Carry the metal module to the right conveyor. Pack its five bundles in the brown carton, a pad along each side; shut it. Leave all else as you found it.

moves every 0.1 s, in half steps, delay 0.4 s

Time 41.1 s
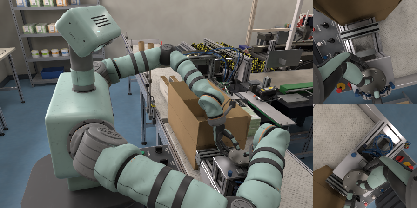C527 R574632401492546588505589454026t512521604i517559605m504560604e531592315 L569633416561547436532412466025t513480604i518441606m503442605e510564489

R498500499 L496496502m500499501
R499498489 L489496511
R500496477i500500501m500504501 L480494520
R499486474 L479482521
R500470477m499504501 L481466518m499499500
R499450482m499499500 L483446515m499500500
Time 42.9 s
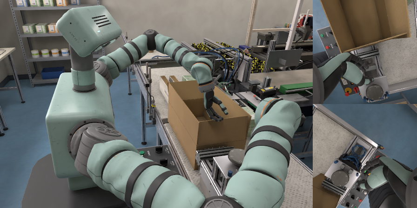C527 R564607375505557582495582443025t512521604i518558605m503558605e517573299 L565614451561546436532411466023t513479605i518442606m503442605e493554514

R441508422481522505500 L502558540
R453506436484518505500 L502574514
R468504453488512503500 L501578498
R484502475493506502500 L502558481
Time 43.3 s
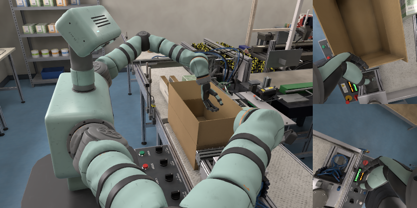C527 R552609356518569570482573434025t512521604i518558605m503558605e500565288 L567616472561546436532411466023t513479605i518442606m503442605e484557524

R493500492 L506534466
L506516459
L506504459
L501494478
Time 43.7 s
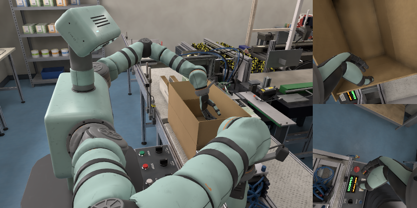C527 R543611344524576560472565430025t512521604i518558605m503558605e486558285 L567633474561547436532412466023t513479605i518442606m503442605e486565525

L495486506
L490474530
L488462541
L489436537
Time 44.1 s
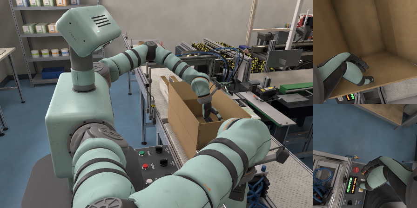C527 R543611343524576560472565429025t512521604i518558605m503558605e485557285 L569636466561547436532412466023t513479605i518442606m503442605e491568521

L491412528e474456508
L493398522
L493398520500498503500
L488418516500492513500
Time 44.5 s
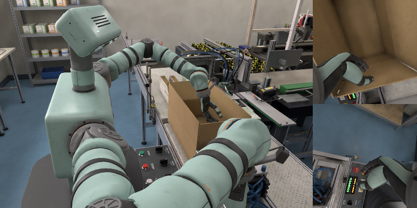C527 R543611343524576560472565429025t512521604i518558605m503558605e485557285 L568630472561547436532412466023t513479605i518442606m503442605e488565524

L480442513500486523500
L477464510501482528500
L478482506500480530500
L478494503498480532500
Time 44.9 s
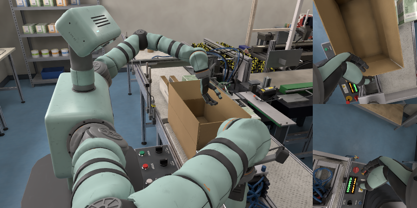C527 R543611343524576560472565429025t512521604i518558605m503558605e485557285 L566609477561548437534412466023t513479605i518442606m503442605e481556526

L478500503500480533500
L478500503501480531500
L476500502501482531500
L478502503500482530500
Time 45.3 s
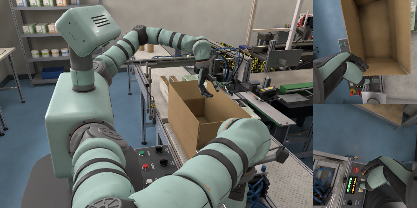C527 R543611343524576560472565429025t512521604i518558605m503558605e485557285 L562603479558560445556422473023t513479605i518442606m503442605e481550523

L478502503500480530500
L478502503501480531500
L478502503501482531500
L479502504500480530500
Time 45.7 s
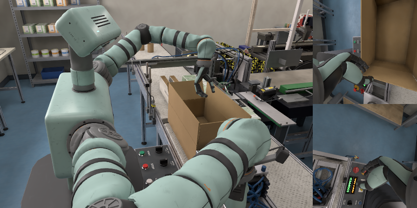C527 R543611343524576560472565429025t512521604i518558605m503558605e485557285 L557604480549574453577438483023t513479605i518442606m503442605e484548519

L479502504500480530500
L478502506500480530500
L478502503500480530500
L478502503500482530500
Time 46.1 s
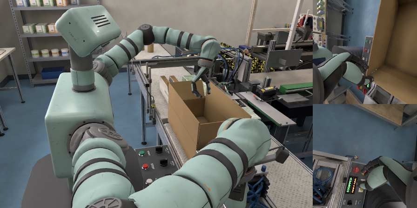C527 R543611343524576560472565429025t512521604i518558605m503558605e485557285 L552606481537584460591458495023t513479605i518442606m503442605e488548516

L479502504500482530500
L479504504501482528500
L482504504502484524500
L488500503499492514500
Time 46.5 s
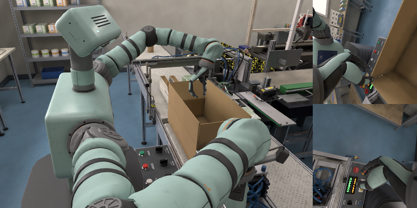C527 R543611343524576560472565429025t512521604i518558605m503558605e485557285 L547607482522591465597480510023t513479605i518442606m503442605e491549514

L493498502499498504500
hold
hold
hold
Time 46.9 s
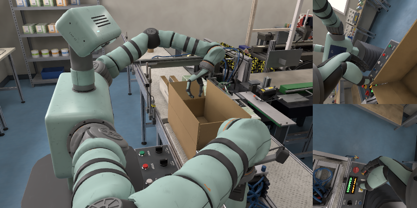C527 R543611343524576560472565429025t512521604i518558605m503558605e485557285 L543608482508594467597499522023t513479605i518442606m503442605e493551512

hold
hold
R500496500
hold
R497498500
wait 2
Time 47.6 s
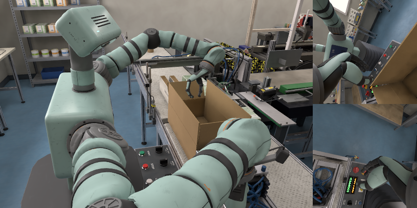C527 R543611343524576560472565429025t512521604i518558605m503558605e485557285 L543608483508594467597500522023t513479605i518442606m503442605e494552512

B500502500
B498510500
L498498503 B496520499
B495531499
B494540499
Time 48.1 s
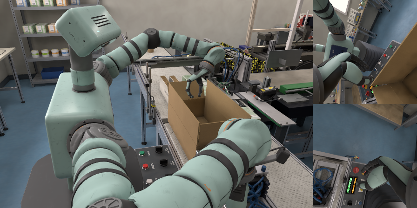C527 R543611343524576560472565429025t512521604i518558605m503558605e485557285 L543608483508594467597500522023t513479605i518442606m503442605e494552512

B492549499
B490555498
B490560498
B490563498
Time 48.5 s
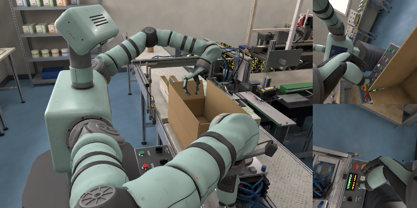C527 R539611352524576560472565430025t512521604i518558605m503558605e482557292 L540608491508594467597500522023t513479605i518442606m503442605e490552520

B489565498
B489564499
B490562499
B490558498
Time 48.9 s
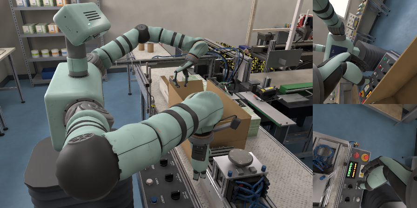C527 R529611376524576560471565429025t512521604i518558605m503558605e472557314 L530608515508594467598500522023t513479605i518442606m503442605e482552542

B491552498
B493544499
B494535499
B495526499
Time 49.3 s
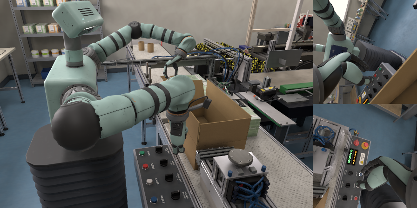C527 R518611402525576560471565429025t512521604i518558605m503558605e460557341 L520608541507594467598500521023t513479605i518442606m503442605e472552568

B497516500
B500507500
B503507500
B506515500
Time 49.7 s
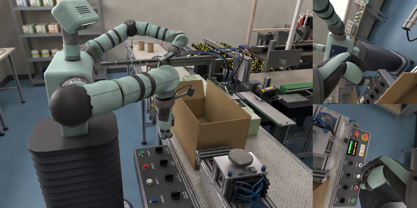C527 R510611419525577559471564429025t512521604i518558605m503558605e452557359 L513608558507594466598500521023t513479605i518442606m503442605e465552586

B510525499
B514535499
B516543499
B519550499
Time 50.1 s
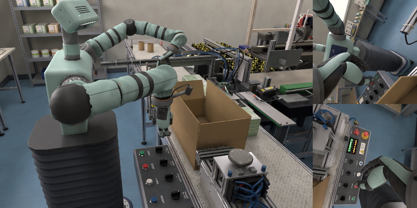C527 R510611421525576560470565430025t512521604i518558605m503558605e451557364 L512607561507594467598500521023t513479605i518442606m503442605e464552591

B521555499
B523559499
B523561499
B523561499
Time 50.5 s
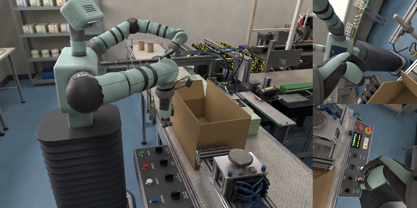C527 R513611440525576560470565430025t512521604i518558605m503558605e454558380 L515608580507594467598500521023t513479605i518442606m503442605e466552607

B523560499
B522557499
B520552499
B517545499
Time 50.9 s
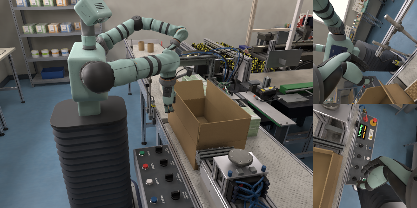C527 R517611467525576560470565430025t512521604i518558605m503558605e457557407 L520608606507594467598500520023t513479605i518442606m503442605e471552634

B514537499
B511529499
B507520500
B504510500
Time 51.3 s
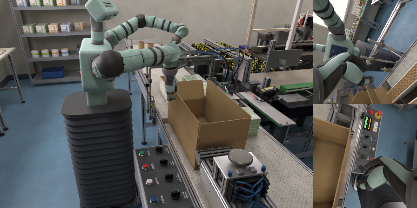C527 R521611494526577559470564430025t512521604i518558605m503558605e460557433 L524608633507594466598500520023t513479605i518442606m503442605e475552660

hold
hold
hold
hold
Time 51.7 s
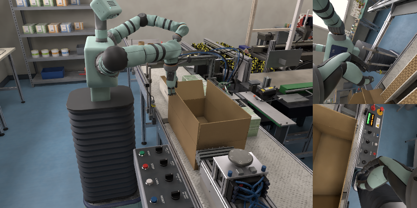C527 R522611505526577559470564430025t512521604i518558605m503558605e462557447 L526608645507594466598500520023t513479605i518442606m503442605e477552674

hold
hold
hold
hold
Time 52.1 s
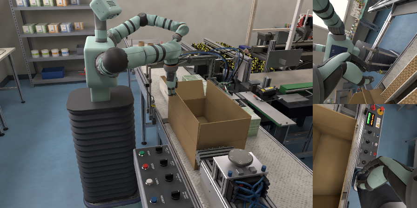C527 R522611504526576560470565430025t512521604i518558605m503558605e462557448 L526608643507594467598500520023t513479605i518442606m503442605e478552675

hold
L497526500t500504500i500497500m500497500
L497558500t500509500i500491500m500491500
L499584502t500514500i500486500m500486500
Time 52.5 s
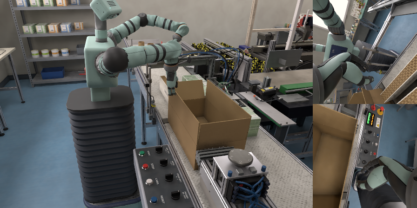C527 R523611505526576559470565430025t512521604i518558605m503558605e463557448 L527608644507594467598500520023t513479605i518442606m503442605e478552675

L498598503t500516500i500484500m500484500
L499602502
L497602500
L497600500
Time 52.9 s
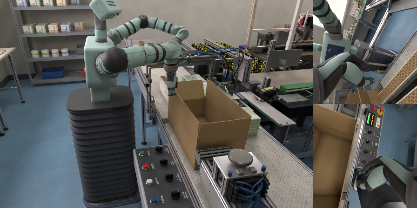C527 R522611504526576559470565430025t512521604i518558605m503558605e463557448 L526617644507594467598500520034t513484605i518437606m503437606e479555675

L497596500
L497578500
L497554500
L496526502
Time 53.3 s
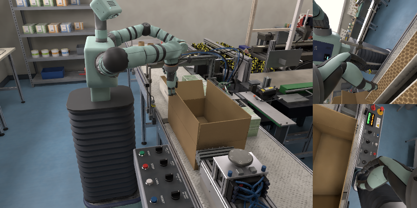C527 R523611504526576559470565430025t512521604i518558605m503558605e463557448 L527640644506594466598500520060t513497605i518424606m503424606e483568676

hold
L497496500
hold
hold
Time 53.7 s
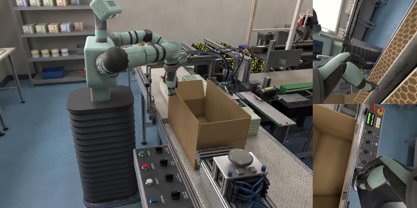C527 R523611504526576559470565430025t512521604i518558605m503558605e462557448 L527656644506594466598500520061t513498605i518423606m503424605e485579674

hold
L499496502
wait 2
L497514500
L499530502
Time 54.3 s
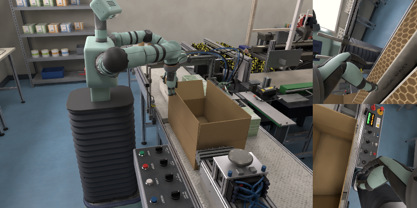C527 R523611504526576559470565430025t512521604i518558605m503558605e463557448 L527656644507594467598500520061t513498605i518423606m503424605e485580674

L498536503
L498536503
L498536503
L496530502
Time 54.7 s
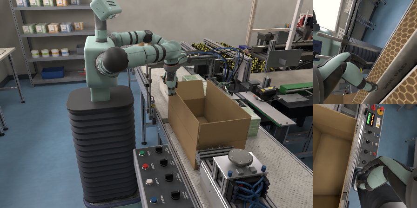C527 R522611504526576559470565430025t512521604i518558605m503558605e462557448 L527657644507594467598500520061t513498605i518423606m503424605e486581674

L496516502
hold
L497498500
hold
